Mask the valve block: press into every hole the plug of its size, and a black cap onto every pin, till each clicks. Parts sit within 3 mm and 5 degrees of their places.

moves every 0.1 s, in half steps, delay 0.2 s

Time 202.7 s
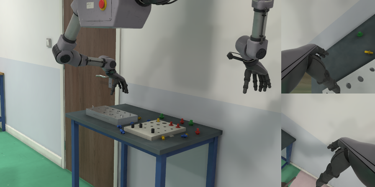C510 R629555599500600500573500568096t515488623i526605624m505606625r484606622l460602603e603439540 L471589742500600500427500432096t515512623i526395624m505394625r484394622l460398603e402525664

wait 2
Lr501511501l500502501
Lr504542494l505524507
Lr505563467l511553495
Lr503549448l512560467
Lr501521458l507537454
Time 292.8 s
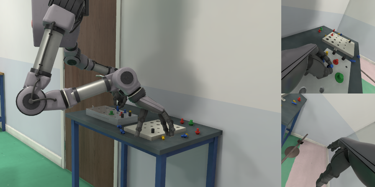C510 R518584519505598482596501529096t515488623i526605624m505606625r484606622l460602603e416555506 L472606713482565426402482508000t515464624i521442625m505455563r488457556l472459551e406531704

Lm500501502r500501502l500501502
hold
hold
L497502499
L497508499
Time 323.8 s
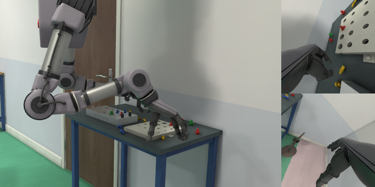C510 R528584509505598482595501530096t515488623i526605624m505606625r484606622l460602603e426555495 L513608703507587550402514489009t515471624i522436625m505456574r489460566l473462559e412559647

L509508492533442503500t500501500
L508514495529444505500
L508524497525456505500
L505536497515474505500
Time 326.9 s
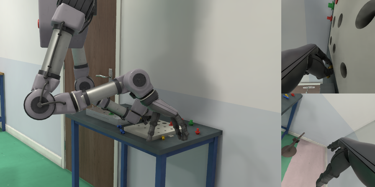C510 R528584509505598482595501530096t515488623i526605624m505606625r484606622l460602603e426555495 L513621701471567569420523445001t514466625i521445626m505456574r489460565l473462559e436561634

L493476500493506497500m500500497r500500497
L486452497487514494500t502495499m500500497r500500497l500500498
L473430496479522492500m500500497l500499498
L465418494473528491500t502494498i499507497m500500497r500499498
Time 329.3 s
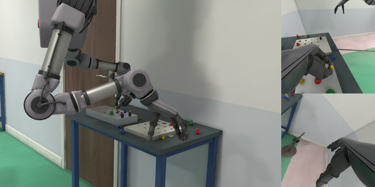C510 R528584509505598482595501530096t515488623i526605624m505606625r484606622l460602603e426555495 L472603688453582467431489572000t514466624i521446625m505455563r488457556l472460551e412534689

hold
Lt503491498i499509497
L499502503t503494499i500505498
Lt503495499i500504499m500500501r500500501l500500501
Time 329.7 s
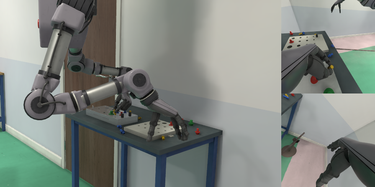C510 R528584509505598482595501530096t515488623i526605624m505606625r484606622l460602603e426555495 L471606688449580468434487574000t514466624i521445625m505455563r488457556l472460551e415538686

Lm500501502r500501502l500501501
Lm500501503l500501502
Lt501495499i499506498r500501502
hold
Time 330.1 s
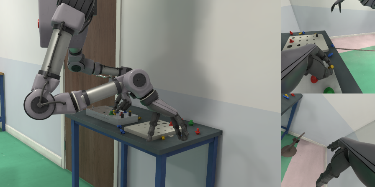C510 R528584509505598482595501530096t515488623i526605624m505606625r484606622l460602603e426555495 L471606688449580468434487574001t515466624i521444626m505456565r488458558l472461553e415538686

hold
L502502499498500501500
L502508496498500504500
L502514496
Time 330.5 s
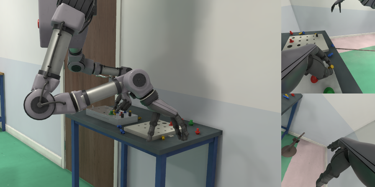C510 R528584509505598482595501530096t515488623i526605624m505606625r484606622l460602603e426555495 L471606688449580468434487574001t515466624i521444626m505456566r488459559l473461553e416538686

L501516497
L501514502
L501512502
hold
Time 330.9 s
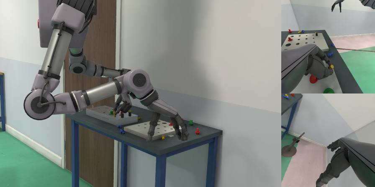C510 R528584509505598482595501530096t515488623i526605624m505606625r484606622l460602603e426555495 L471609688448579467434487574001t515466624i521444626m505456566r488459559l473461553e418540684

hold
L500500500
hold
hold
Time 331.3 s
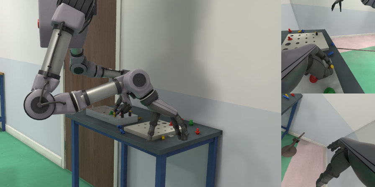C510 R528584509505598482595501530096t515488623i526605624m505606625r484606622l460602603e426555495 L471610688448579467434487574001t515466624i521444626m505456566r488459559l473461553e419541684

L504500502
L505502504
L505504504
L504504502
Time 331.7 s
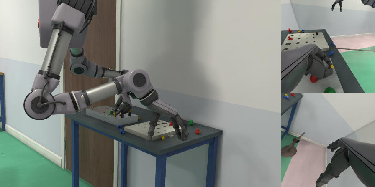C510 R528584509505598482595501530096t515488623i526605624m505606625r484606622l460602603e426555495 L472610688448579467434487574001t515466624i521444626m505456566r488459559l473461553e420541683

hold
L501502502t500493498i499506498
Li499507497r500500499
Lt500491497i499509497m500499499r500499498l500499499
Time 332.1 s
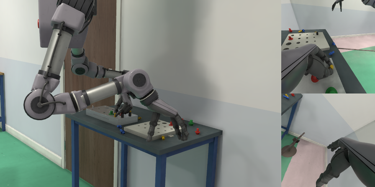C510 R528584509505598482595501530096t515488623i526605624m505606625r484606622l460602603e426555495 L472611688448579467434487574001t515466624i521445626m505456566r488459559l473461553e421542683

Lt501493498i499507498r500499499
L500502500t501498500i500502500m500500499r500500501l500500499
L500504500t501501500i500499500m500501501l500501501
L500506500m500501501
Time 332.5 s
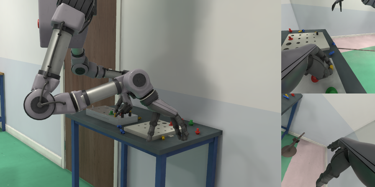C510 R528584509505598482595501530096t515488623i526605624m505606625r484606622l460602603e426555495 L472611688448579467434487574001t513466624i521445626m505455565r488458558l472460552e421541683

Lt500501500i500499500
L500504500t500501500i500499500
L500500500501500502500t500503500i500497500
L498484501502504499500t501506500i501492500m500500502r500501502l500500502
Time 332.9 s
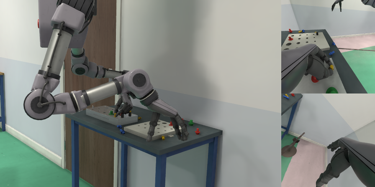C510 R528584509505598482595501530096t515488623i526605624m505606625r484606622l460602603e426555495 L472611688448579467434488574003t514468624i521443626m505457566r488458559l473461554e421542683

L498468501504510495500t501506500i501491500m500499505r500501504l500501504
L498468501507524486500t501503500m500500507r500501505l500501504
L498478501510538475500r500501504l500501503
L498488501510546467500t500499500r500501503
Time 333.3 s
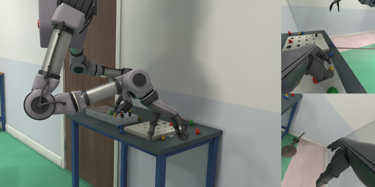C510 R528584509505598482595501530096t515488623i526605624m505606625r484606622l460602603e426555494 L472606689450583474440488579013t515474624i522434626m505456571r489459563l473462557e417539685

L495492503509550466500i500500499m500500501r500500502l500500501
L494492506506550465500m500500501l500500501
L494492506502550463500
L496494505501548464500
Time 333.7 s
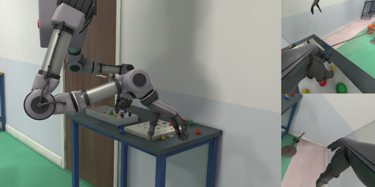C510 R528584509505598482595501530096t515488623i526605624m505606625r484606622l460602603e426555494 L472604690466594495468494595012t515473624i522434625m505456574r489460566l473462559e413537686

L496496505497544469500
L496502505496534474500
L498510504496524483500
L497520502497512492500
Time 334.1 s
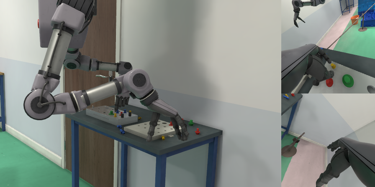C510 R528584509505598482595501530096t515488623i526605624m505606625r484606622l460602603e426555494 L472604692489599501498499600012t515473624i522434625m505456574r489460566l473462559e409534689

L498526497
L497528495500500500500
L494530494i500499501
L494530494
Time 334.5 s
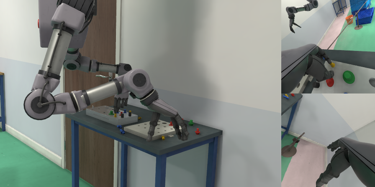C510 R528584509505598482595501530096t515488623i526605624m505606625r484606622l460602603e426555495 L472607691492600499504501600012t515473624i522436624m505456574r489460566l473462559e410536687

Li500497503
Li500495504
Li500494504
Li500492504
Li501492504
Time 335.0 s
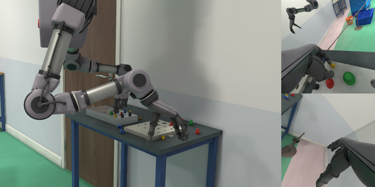C510 R528584509505598482595501530096t515488623i526605624m505606625r484606622l460602603e426555495 L472607691492600498504502600010t515473624i522438624m505456574r489460566l473462559e410536686

Li501491504
Li501490504
L494528499i501490504
L494512499i501489503
L495496496i501489503
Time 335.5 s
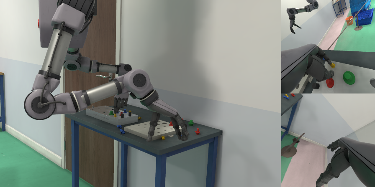C510 R528584509505598482595501530096t515488623i526605624m505606625r484606622l460602603e426555495 L472607691492600498504502600011t515473624i522437625m505456574r489460566l473462559e410536687

L497480488503488498500i501489502
L501466480501476494500i500498500
L505476471499462491500i499506498
L506498458498448489500i499507498
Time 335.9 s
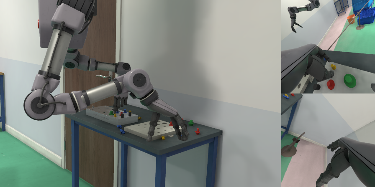C510 R528584509505598482595501530096t515488623i526605624m505606625r484606622l460602603e426556494 L472603689493600499496501600016t515473624i523427628m505456574r489460566l473462559e405530691

L507514448499440487500
L507518448500438486500i500502499
L510520449500438486500
L509520447500440486500
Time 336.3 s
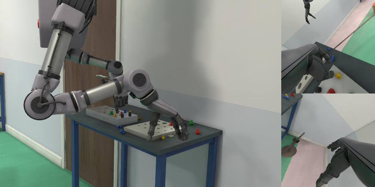C510 R528584509505598482595501530096t515488623i526605624m505606625r484606622l460602603e426555494 L474604680502600498459502591013t515473624i522434626m505456574r489460566l473462559e394520695

L509520444503440486500
L509518444506440487500
L509518447506442487500
L509518454505448490500
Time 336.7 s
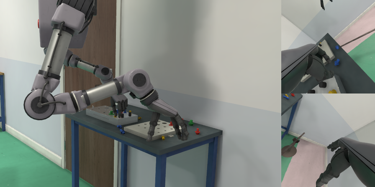C510 R528584509505598482595501530096t515488623i526605624m505606625r484606622l460602603e426555495 L476608670511599503426506567012t515473624i522434626m505456574r489460566l473462559e381527681

L507524470505462492500
L507526481504478495500
L505518492
L501506497502496499500
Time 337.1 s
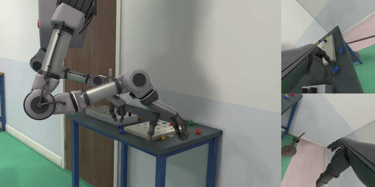C510 R528584509505598482595501530096t515488623i526605624m505606625r484606622l460602603e426555495 L477613663514599509411509544012t515473624i522434626m505456574r489460566l473462559e375539657

hold
hold
hold
hold
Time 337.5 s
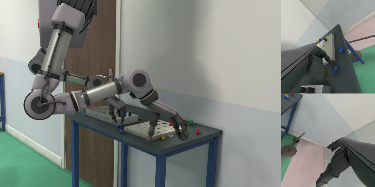C510 R528584509505598482595501530096t515488623i526605624m505606625r484606622l460602603e426555495 L477613663515598510410509543012t515473624i522434626m505456574r489460566l473462559e375540655

hold
L500514500
L499524498
L501528497
L499526498
L500516500
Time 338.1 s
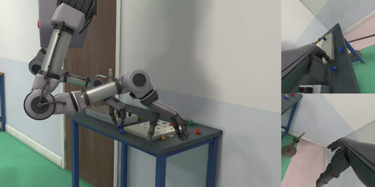C510 R528584509505598482595501530096t515488623i526605624m505606625r484606622l460602603e426555495 L477617662515598511410509543012t515473624i522434626m505456574r489460566l473462559e376542653

hold
hold
Lt500499500i500502500
Lt500495500i499505500
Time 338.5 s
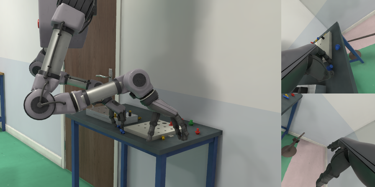C510 R528584509505598482595501530096t515488623i526605624m505606625r484606622l460602603e426555495 L477619662515598510410509543012t515473624i522434626m505456574r489460566l473462559e377543652

hold
Lt500495500i499505500
Lt500496500i499505500
Lt500496500i499505500
Lt500496500i499506500
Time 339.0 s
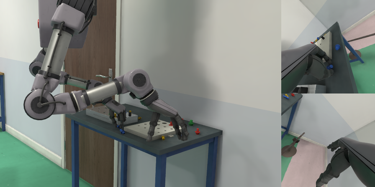C510 R528584509505598482595501530096t515488623i526605624m505606625r484606622l460602603e426555495 L477619662515598510410509543004t515467624i522440626m505456574r489460566l473462559e377543652

Lt501498499i500503499
Lt501494498i500507497m500500499r500500499l500500499
Lt501489496i499510495m500500497r500500497l500500497
L501496502t501488496i499511495
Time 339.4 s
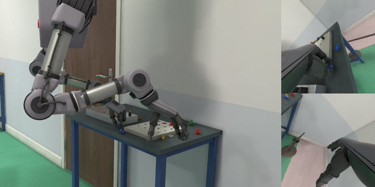C510 R528584509505598482595501530096t515488623i526605624m505606625r484606622l460602603e426555495 L477619662515598510410509543001t515466625i521443626m505456574r489460566l473462559e377543652

L500476507497498502500m500500497r500500497l500500498
L496450517495496503500t503489497m500500497r500500497l500500498
L492422529493496507500m500500497l500500498
L489410535494500513500m500500497r500500497l500500498
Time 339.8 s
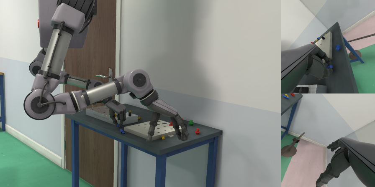C510 R528584509505598482595501530096t515488623i526605624m505606625r484606622l460602603e426555494 L477616663514599509410509542000t513464624i521444625m505456570r489460562l473462556e375540657

L487424546497514525500
L481450560503526538500m500500497r500499497l500499498
L472474579499526550500
L464492589489514557500m500500497r500499498l500499498
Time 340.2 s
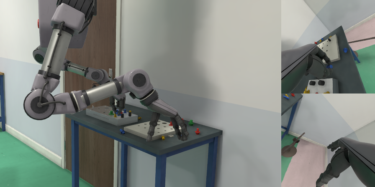C510 R528584509505598482595501530096t515488623i526605624m505606625r484606622l460602603e426555494 L474600671501600506411498546000t514465624i521444625m505456567r489460559l473462554e380517688

L463502595474494552500
L465502598463476545500
L472500605458462534500m500499499r500499499l500499499
L479500604456452521500
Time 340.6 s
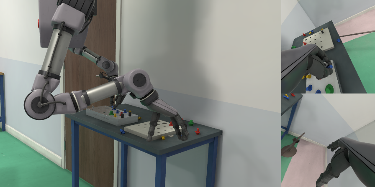C510 R528584509505598482595501530096t515488623i526605624m505606625r484606622l460602603e426555495 L465599689465594496420472553000t514465624i521444625m505456564r488458557l473461552e398502705

L483502599459446507500
L487504594463444498500
L489512583467446490500
L489524564471452488500
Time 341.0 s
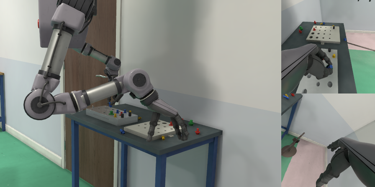C510 R528584509505598482595501530096t515488623i526605624m505606625r484606622l460602603e426555494 L461598709463582456408475531000t514465624i521444625m505455563r488458556l472460551e402509703

L491538541480468491500
L494546520491486496500t504489496
L499534506
L498514501
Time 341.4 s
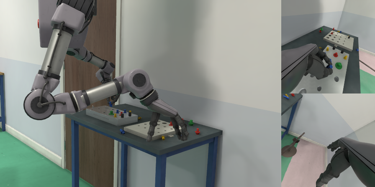C510 R528584509505598482595501530096t515488623i526605624m505606625r484606622l460602603e426555495 L460603720485573434401485507000t514465624i521444625m505455563r488458556l472460551e410522699

hold
hold
hold
hold
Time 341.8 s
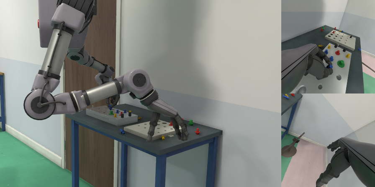C510 R528584509505598482595501530096t515488623i526605624m505606625r484606622l460602603e426555495 L460606720484573434401485507000t514465624i521444625m505455563r488458556l472460551e412523698

hold
L498504501
L497508499
L497512499
L500516500
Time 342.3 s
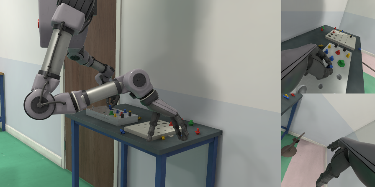C510 R528584509505598482595501530096t515488623i526605624m505606625r484606622l460602603e426555495 L460607720484573434401485507000t514465624i521444625m505455563r488458556l472460551e412524698

L503516501
L503512501
L501506502
L500504500
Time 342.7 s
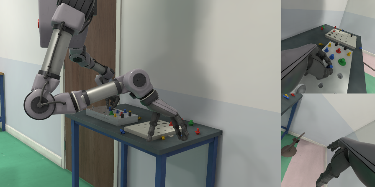C510 R528584509505598482595501530096t515488623i526605624m505606625r484606622l460602603e426555495 L460610720484573434401485507000t515465624i521444625m505455563r488458556l472460551e416526697

hold
hold
hold
L501500502
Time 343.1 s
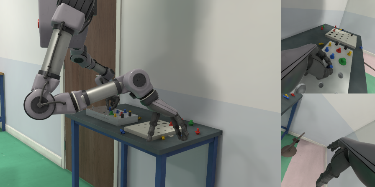C510 R528584509505598482595501530096t515488623i526605624m505606625r484606622l460602603e426555495 L460610720484573434401485507000t515465624i521444625m505455563r488458556l472460551e416527696

L502502503
L503504505
hold
L501502502
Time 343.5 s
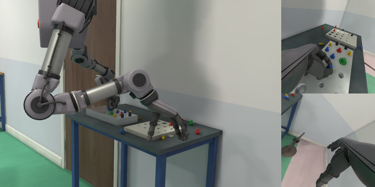C510 R528584509505598482595501530096t515488623i526605624m505606625r484606622l460602603e426555495 L460611721484573434401485507000t515465624i521444625m505455563r488458556l472460551e418527696

hold
hold
hold
L501502502t501494498i499505498
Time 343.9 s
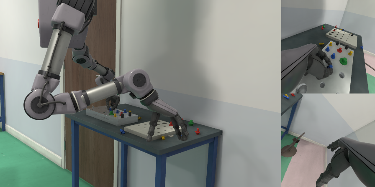C510 R528584509505598482595501530096t515488623i526605624m505606625r484606622l460602603e426555495 L460611721484573434401485507000t515465624i521444625m505455563r488458556l472460551e419527696

Lt499500500i500501500
L500504500t500501500i500499500
hold
Lt500501500i500499500
